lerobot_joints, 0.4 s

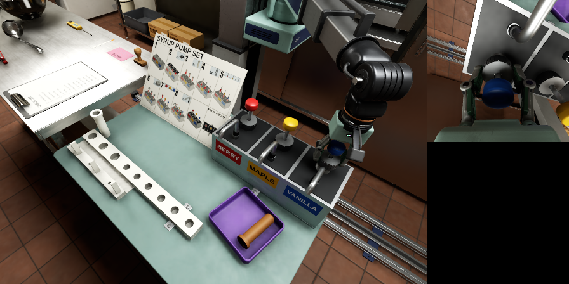R joints 51 91 130 132 0 -91 -166, 501 -563 173, 0 0 -100, -91 -42 0, 51. Torso joints 705. Base. Camera 497 -1040 634, -42 52 -75, 76 65 2
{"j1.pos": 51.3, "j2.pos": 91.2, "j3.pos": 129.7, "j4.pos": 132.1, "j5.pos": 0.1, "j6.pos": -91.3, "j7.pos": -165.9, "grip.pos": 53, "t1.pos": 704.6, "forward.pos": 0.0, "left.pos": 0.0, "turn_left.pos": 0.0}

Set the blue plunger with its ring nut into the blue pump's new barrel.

{"j1.pos": 51.3, "j2.pos": 90.0, "j3.pos": 129.8, "j4.pos": 132.3, "j5.pos": 0.1, "j6.pos": -90.1, "j7.pos": -165.9, "grip.pos": 42, "t1.pos": 704.6, "forward.pos": 0.0, "left.pos": 0.0, "turn_left.pos": 0.0}
